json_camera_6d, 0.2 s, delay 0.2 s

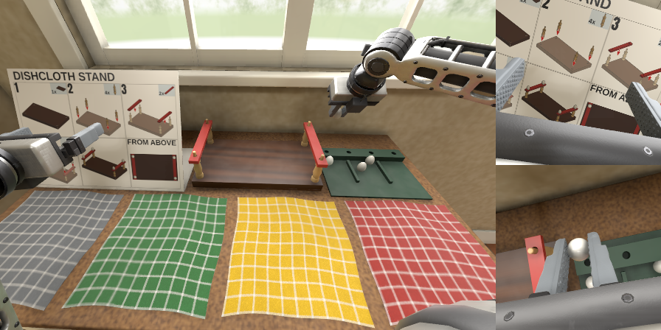R 253 -149 546, 3 22 97, 100 3 -4, 21. L -337 -59 349, -13 -50 86, 99 -9 10, 110. Base. Head -18 42. Camera 407, 0 -74 -67
{"right": {"position": [0.253, -0.149, 0.546], "rotation": [0.034, -0.974, 0.222, 0.999, 0.026, -0.039], "gripper": 0.021}, "left": {"position": [-0.337, -0.059, 0.349], "rotation": [-0.025, -0.864, -0.503, 0.991, -0.089, 0.103], "gripper": 0.110}, "base": [0.000, 0.000, 0.000], "head": [-0.315, 0.734]}

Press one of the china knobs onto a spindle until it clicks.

{"right": {"position": [0.195, -0.157, 0.559], "rotation": [0.034, -0.975, 0.222, 0.999, 0.026, -0.038], "gripper": 0.000}, "left": {"position": [-0.337, -0.059, 0.349], "rotation": [-0.025, -0.864, -0.503, 0.991, -0.088, 0.103], "gripper": 0.110}, "base": [0.000, 0.000, 0.000], "head": [-0.314, 0.734]}
